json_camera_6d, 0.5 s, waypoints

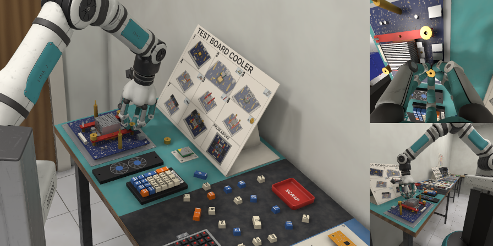R -156 3 1845, -24 83 50, 84 43 -31, 15, tips 0 -17 147, 16 -4 146, 8 12 147, -9 12 146, -15 -5 147. Base. Camera 1085, 4 -83 -56
{"arm": {"position": [-0.156, 0.003, 1.845], "rotation": [0.478, -0.344, 0.808, 0.844, 0.435, -0.314], "gripper": 0.015, "thumb": [0.000, -0.017, 0.147], "index": [0.016, -0.004, 0.146], "middle": [0.008, 0.012, 0.147], "ring": [-0.009, 0.012, 0.146], "little": [-0.015, -0.005, 0.147]}, "base": [0.000, 0.000, 0.000]}

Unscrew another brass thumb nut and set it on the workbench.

{"arm": {"position": [-0.156, 0.002, 1.844], "rotation": [-0.479, -0.551, 0.683, 0.842, -0.070, 0.534], "gripper": 0.000, "thumb": [0.000, -0.002, 0.139], "index": [-0.003, -0.001, 0.135], "middle": [-0.002, -0.003, 0.136], "ring": [0.001, -0.001, 0.137], "little": [0.004, 0.001, 0.135]}, "base": [0.000, 0.000, 0.000]}
